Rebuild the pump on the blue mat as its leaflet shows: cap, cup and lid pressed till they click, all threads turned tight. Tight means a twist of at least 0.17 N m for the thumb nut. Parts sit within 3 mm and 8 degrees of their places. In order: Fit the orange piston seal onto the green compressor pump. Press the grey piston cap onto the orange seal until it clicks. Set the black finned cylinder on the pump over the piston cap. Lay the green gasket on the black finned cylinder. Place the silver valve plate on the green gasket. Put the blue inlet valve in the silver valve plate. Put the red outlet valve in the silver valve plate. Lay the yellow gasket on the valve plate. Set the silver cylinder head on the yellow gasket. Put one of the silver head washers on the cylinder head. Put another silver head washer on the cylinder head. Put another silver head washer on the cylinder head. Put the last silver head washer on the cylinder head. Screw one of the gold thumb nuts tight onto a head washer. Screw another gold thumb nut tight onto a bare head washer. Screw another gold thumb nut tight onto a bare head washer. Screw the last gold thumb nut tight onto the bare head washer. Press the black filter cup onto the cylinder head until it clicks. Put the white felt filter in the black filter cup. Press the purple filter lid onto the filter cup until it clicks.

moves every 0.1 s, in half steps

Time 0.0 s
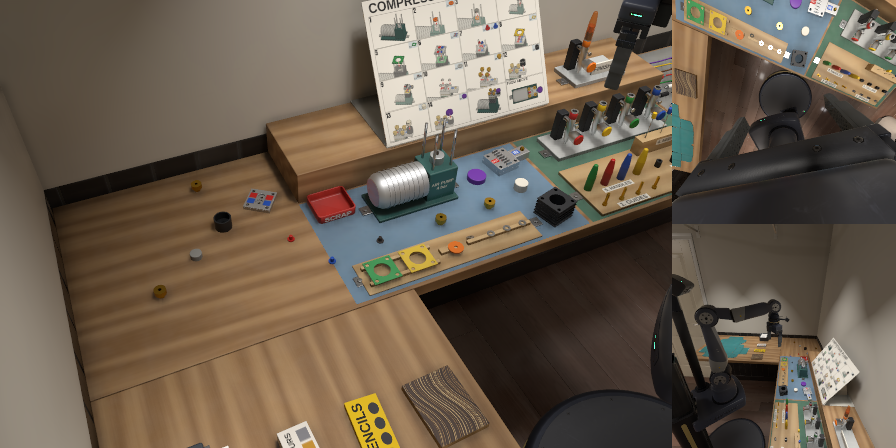C545 R614641480501600500548500588110e673590420

hold
R500494500
R500480500e500482500
R502464501e500464500
R502454501e500456500
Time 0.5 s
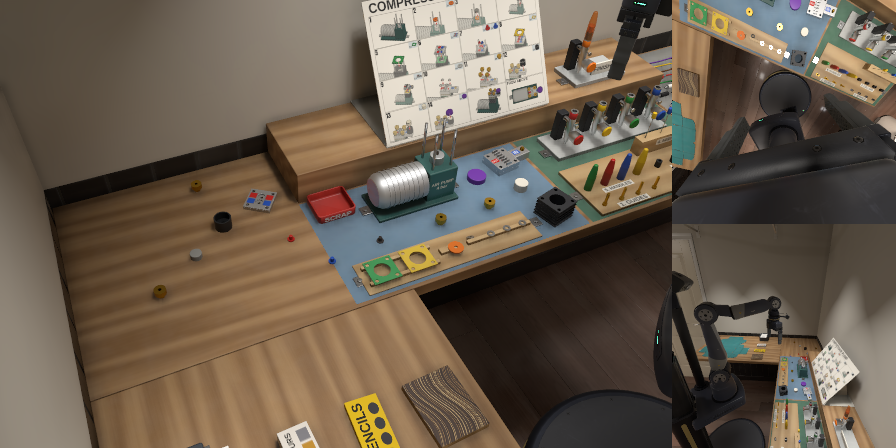C545 R614637480501600500548500588110e673587420

R502452501e500458500
R500458500e500458500
R500472500e501462498
hold
hold
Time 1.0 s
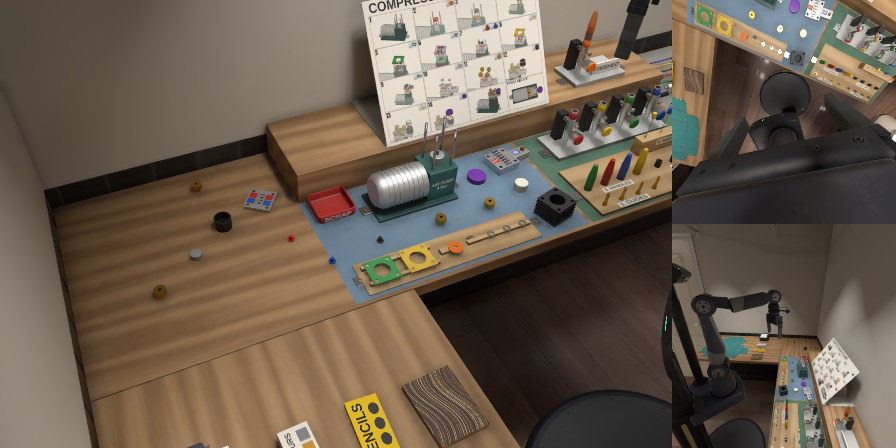C545 R614628480501600500548500588110e673577420

hold
hold
hold
B501501500
B506505500
R500500500 B513511500
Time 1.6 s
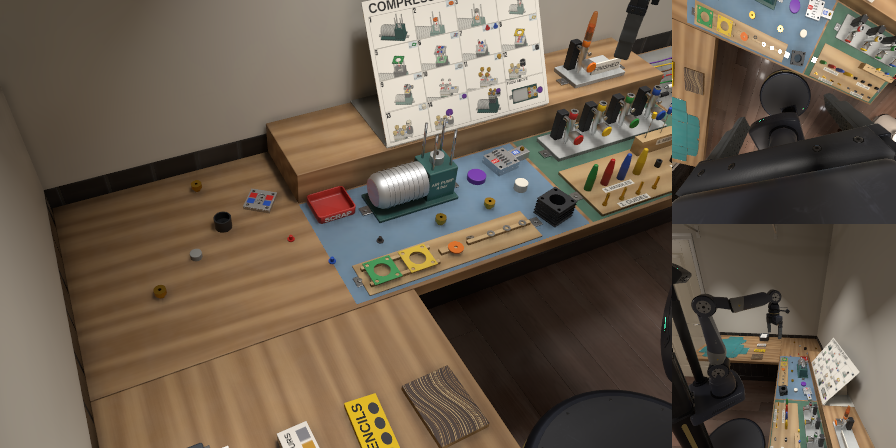C545 R613628480500600500548500588110e672577419

B522518500
B529524500
B535530500
B541534500
B546538500
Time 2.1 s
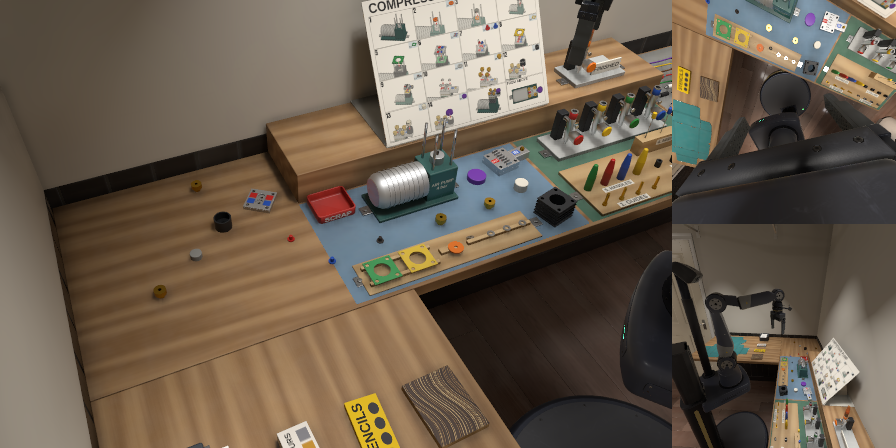C545 R595628476500600500548500588110e650577415

B549541500
B551543499
B552543499
B552543500
B550542500
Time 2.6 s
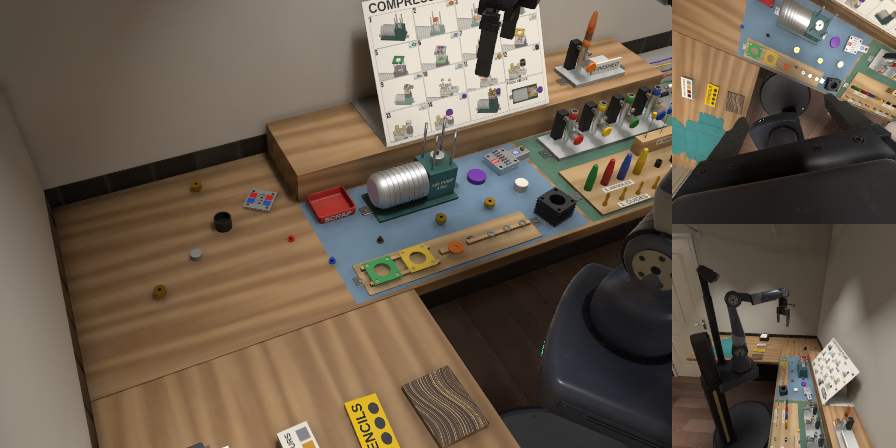C545 R560628469501600500548500588110e615577408

B547539500
B543536500
B538532500
B532527500
B525521500
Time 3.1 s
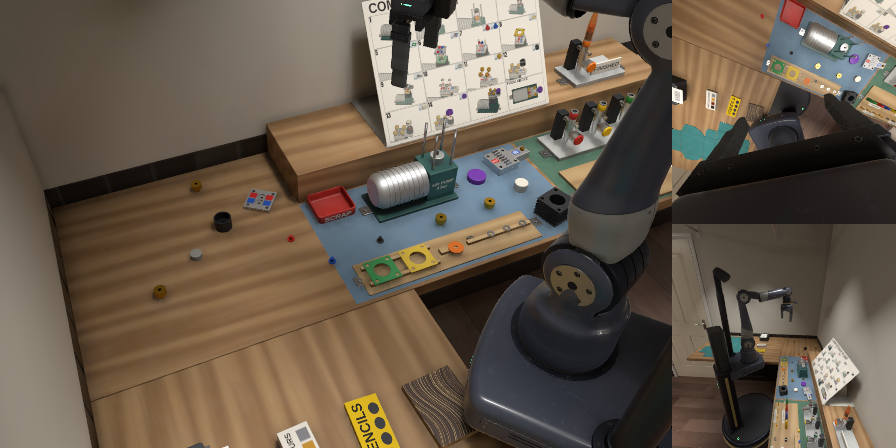C545 R528628462501600500548499588110e587577402

B518515500
B510508500
hold
hold
hold
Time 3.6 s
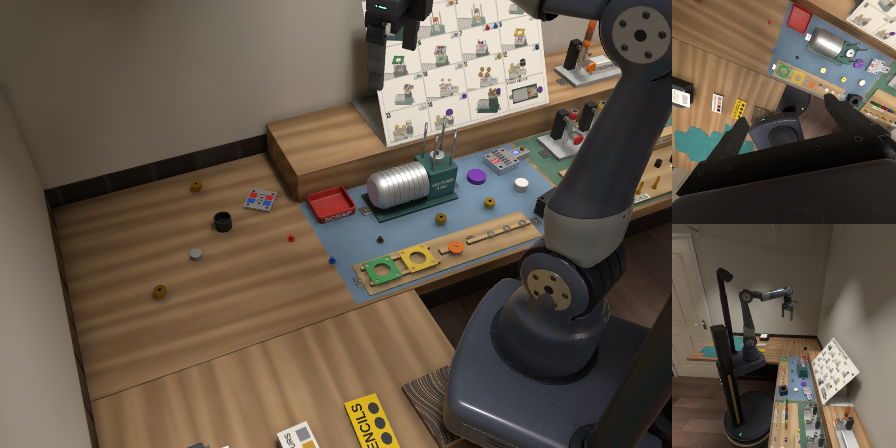C545 R522628461501600500548500588110e580577401

hold
hold
R507516504500496500460
R516536505500490500460
R526560509500484500460
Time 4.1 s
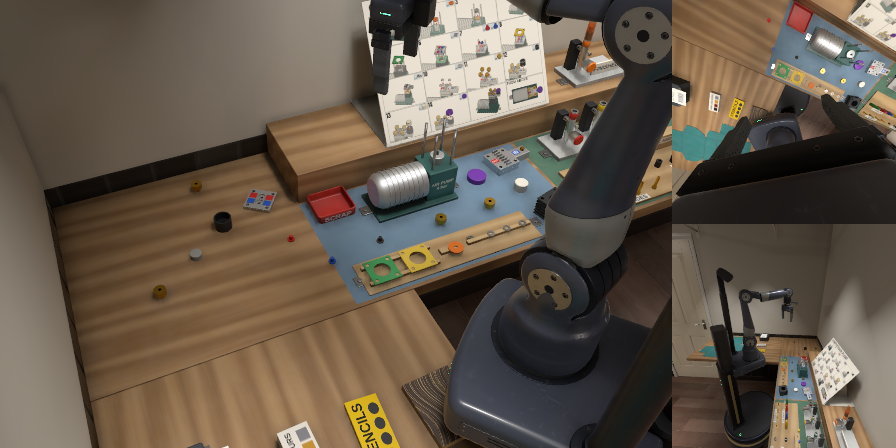C545 R523632462501600500545500589098e581577400

R532578511500478500460
R538590513500474500460
R540594514500474500463
R540596514502474501500
R540596514502474501500
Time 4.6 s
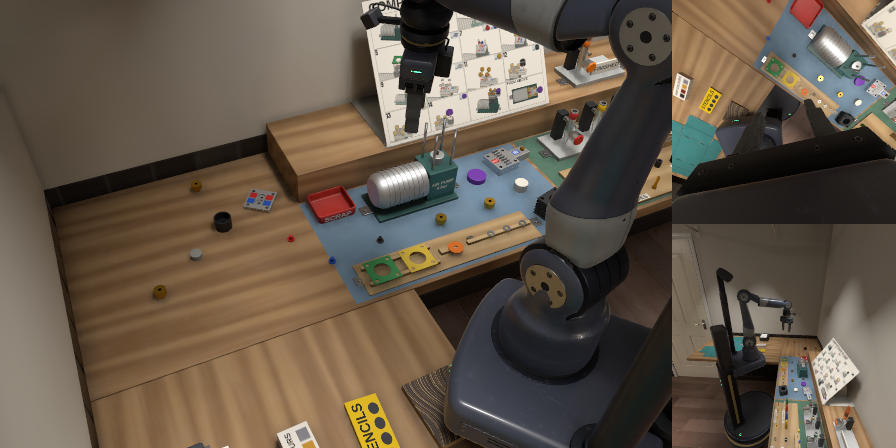C545 R533656465500600500523500597053e582577399

R541594513500474500500
R540594514500474500500
R540594514501474498500
R540594514501474498500
R540596514500474500500
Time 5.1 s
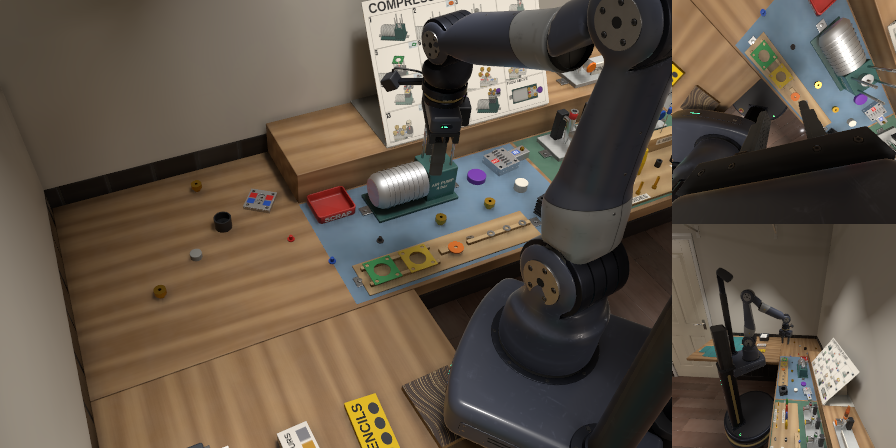C545 R544682468500600500498500600043e578577406

R540596514502474501500
R541594513503474500500
R541594513501474498500
R540594514500474500500
R540592514500474500500
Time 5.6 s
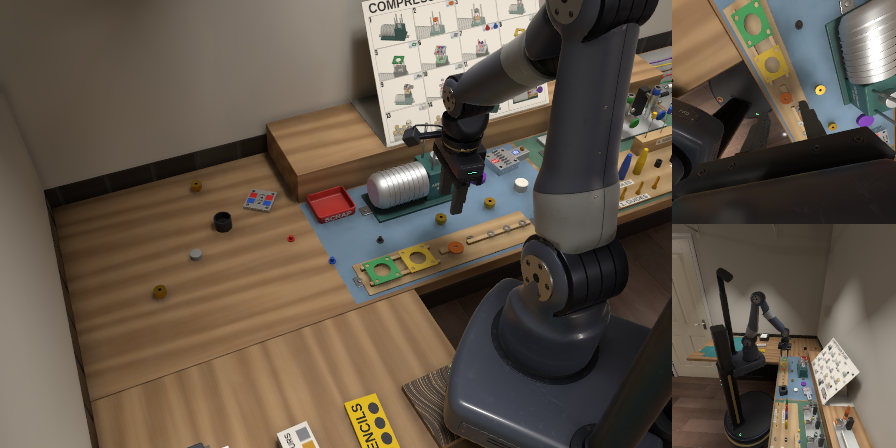C545 R554706471500600500476500597043e572581425

R532588511501480498500
R523582506501486498500
R513562506500492500500
R506544502500496500500
R502520501
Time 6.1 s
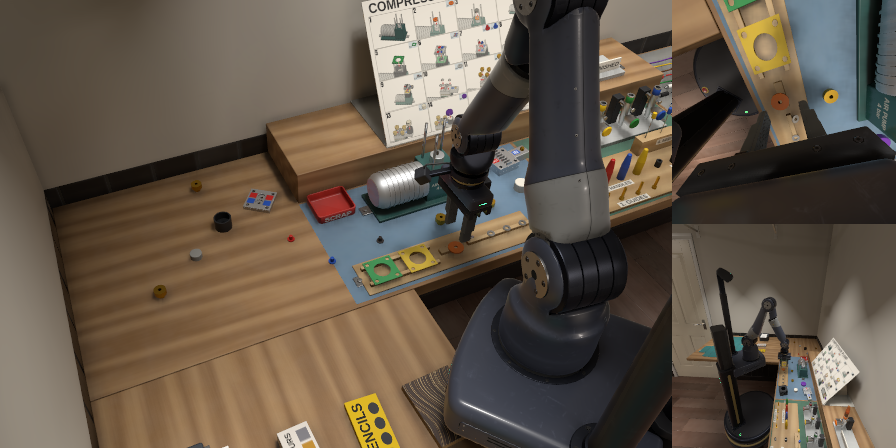C545 R561728474500600499462501592043e569590445

R501506498
hold
hold
hold
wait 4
R499518494502500501500
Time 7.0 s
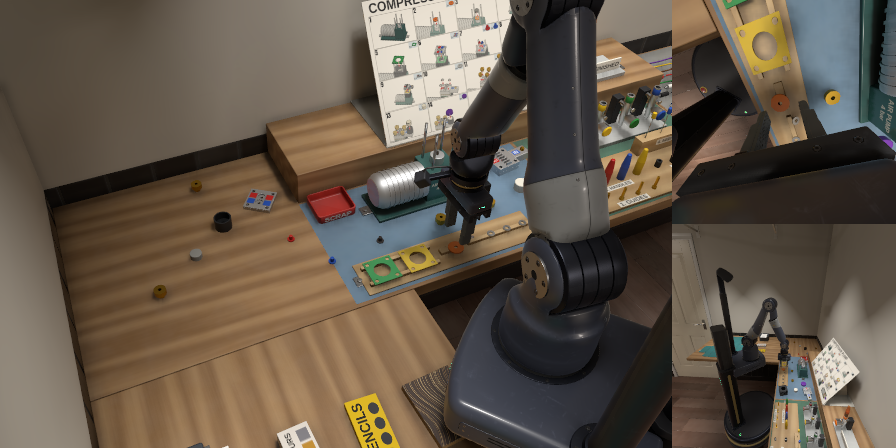C545 R561729474500600500462500592043e568591446

R500536490
R502542491
R501534496
R500520497
hold
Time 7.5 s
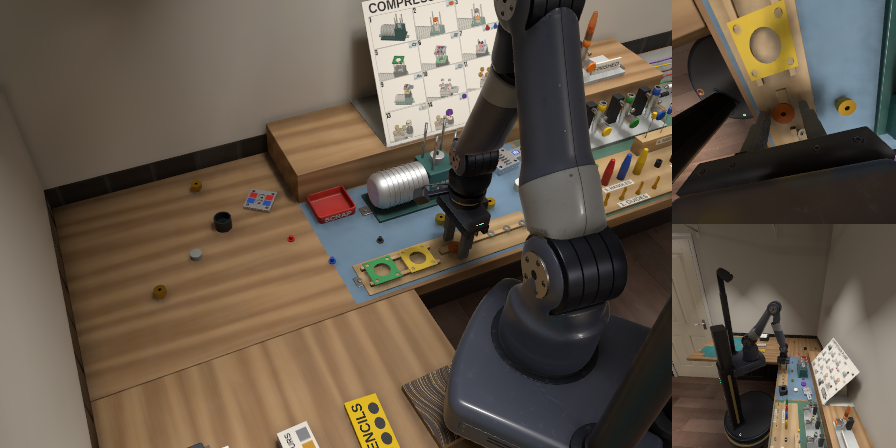C545 R561738472500600500462500592043e566596453

R501500498
R501500498501500498494
hold
hold
R500498500500500500494
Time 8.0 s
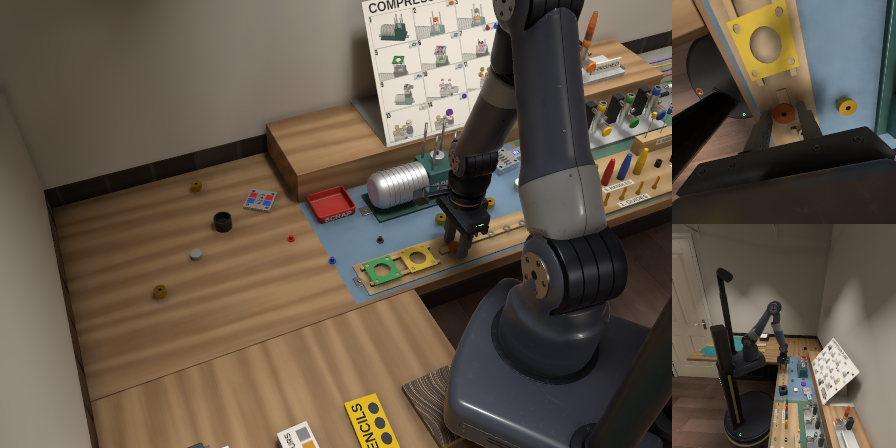C545 R561738472500600501462500592037e566596453

hold
R500500500500500500494
R501500498
R501500498500500500494
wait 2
R500480500
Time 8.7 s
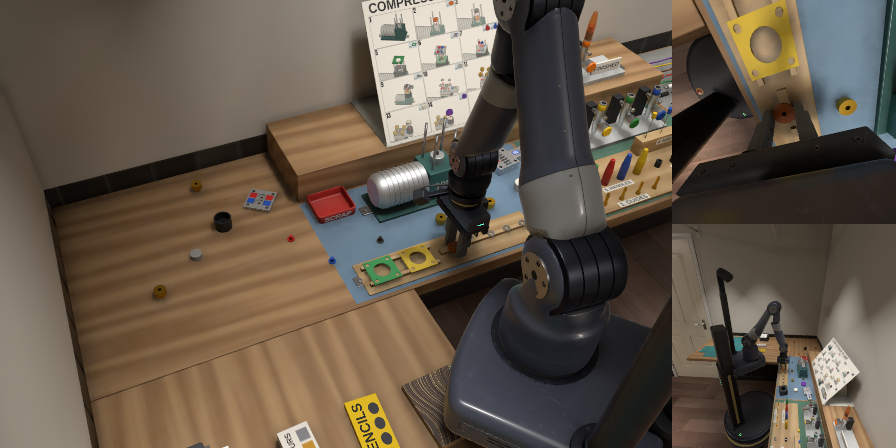C545 R561738472500600501462500592030e566596453

R500458503
R498434512
R497420526
R493412543499500502500
R492410558
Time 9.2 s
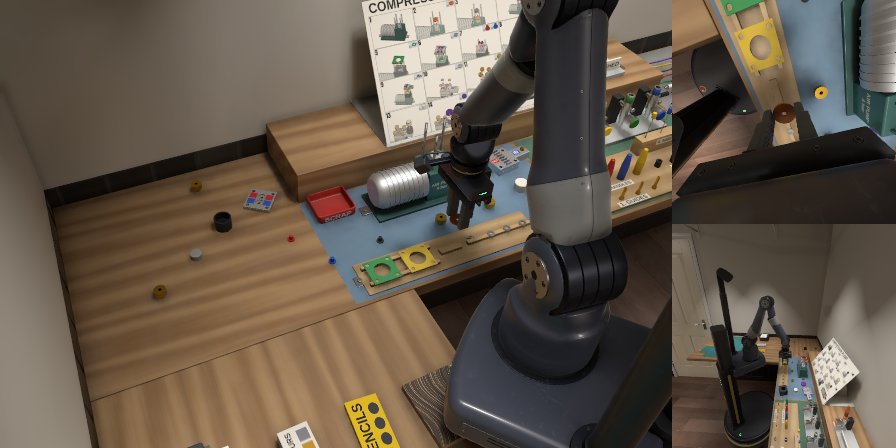C545 R560722476500600501462499592030e571586438

R492410563
R491410565
R490412566500498500500
R490418572
R490428579
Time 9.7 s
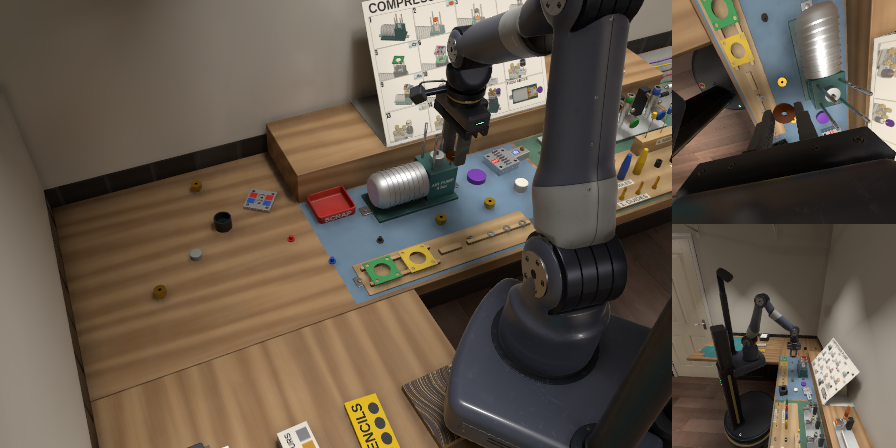C545 R558696496500600500461500592030e573583432

R489442586
R487474592
R488510588
R493542556
R497558523
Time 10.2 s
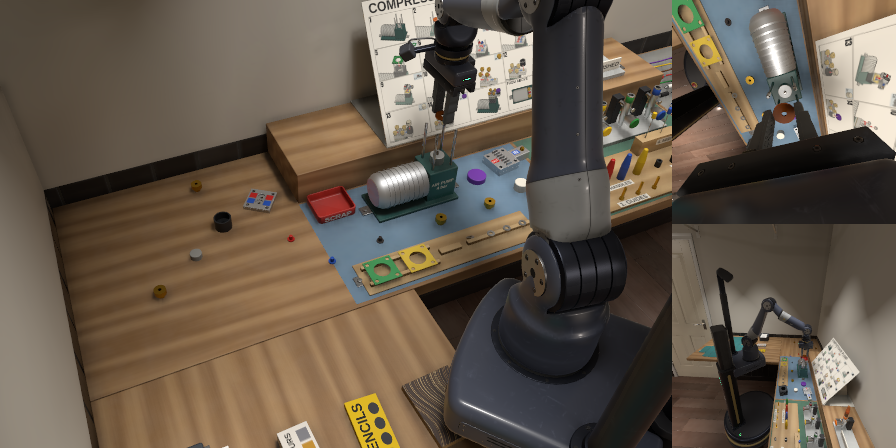C545 R555693518500600499461501592030e571591446

R499564504
R500562500
R501554498
R501542498
R500524497
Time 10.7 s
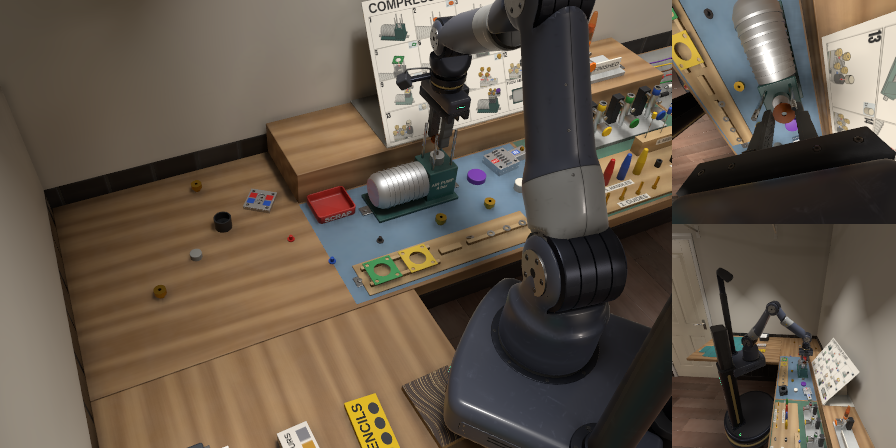C545 R555707518500600500461500592030e569596454

hold
hold
hold
hold
hold
R501498498
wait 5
R501504496
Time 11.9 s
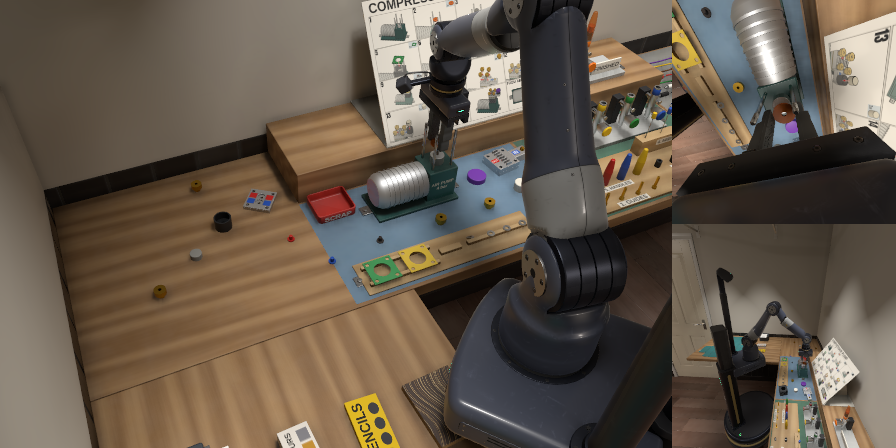C545 R555709518500600500461500592030e569596454

R502510494
R502512494
R501512496500502500500
R500510497
R501510498
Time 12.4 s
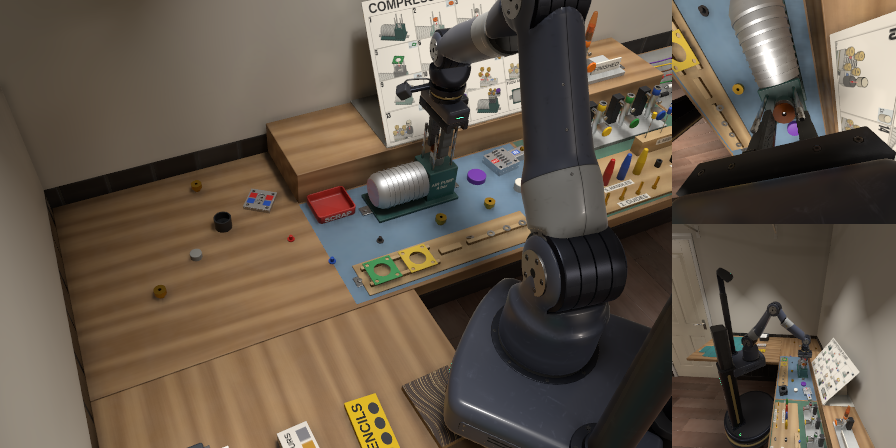C545 R555712517500600500462500593030e569597455

R501508498
R501508498
hold
hold
hold
R500502500
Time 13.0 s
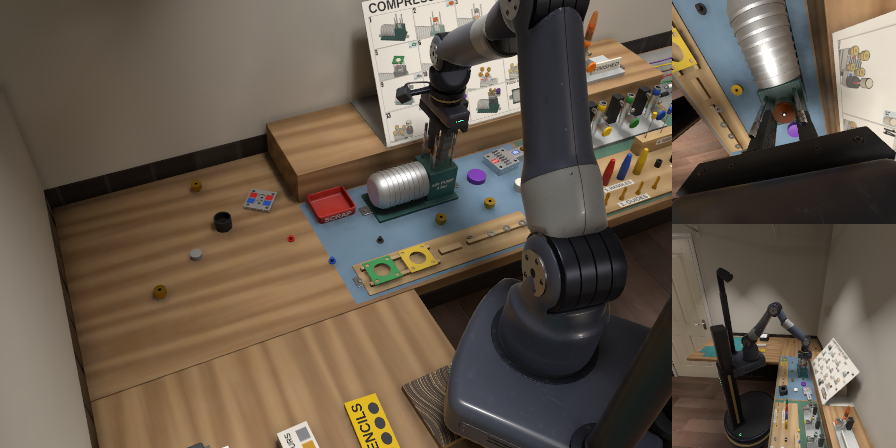C545 R555714517500600500462500592030e569598456

R500506500
hold
R500500497500500500510
hold
R501500498
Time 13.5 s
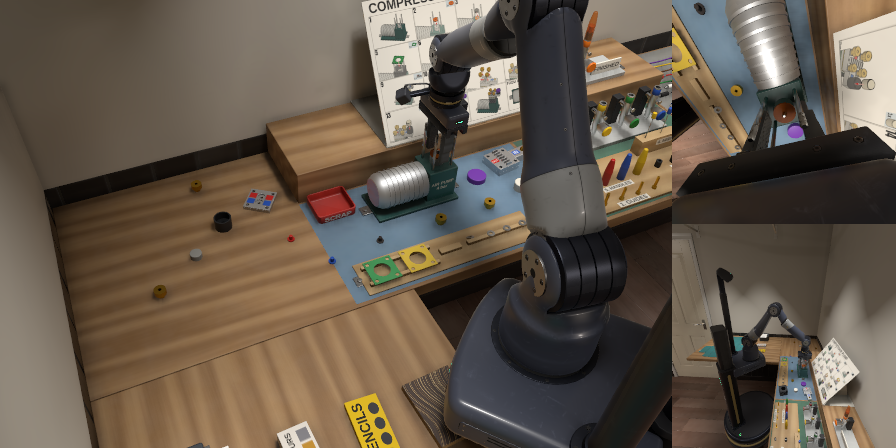C545 R555715517500600500462500593040e568598456

hold
hold
hold
R500478497
R500456497
R500440500
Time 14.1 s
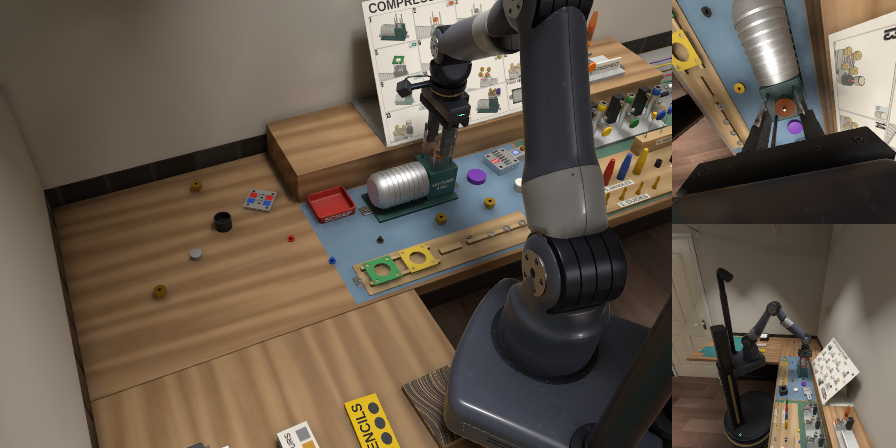C545 R555709517500600500462500593040e569596454

R501432498
R501426498
R495426496500498500497
R472440487500494500500
R444458477500488500500
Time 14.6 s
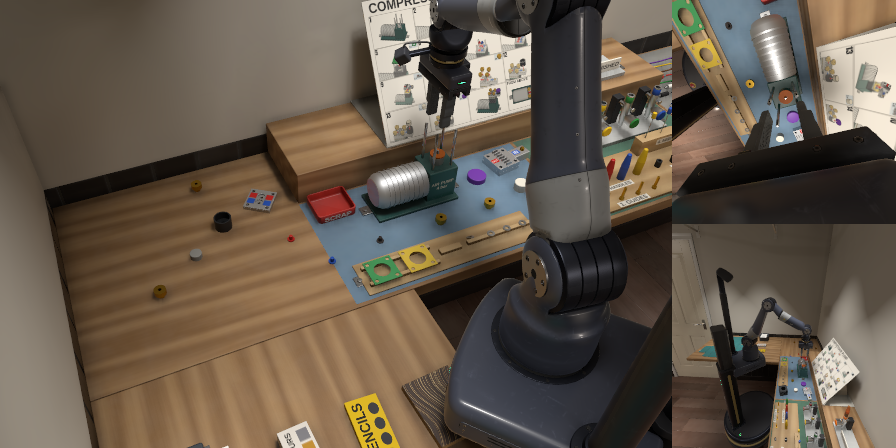C545 R551691516500600500459500591037e570590445

R420484468500484500500
R402506462500482500500
R399516459500480500500
R399518459500480500500
R399518459500480500500
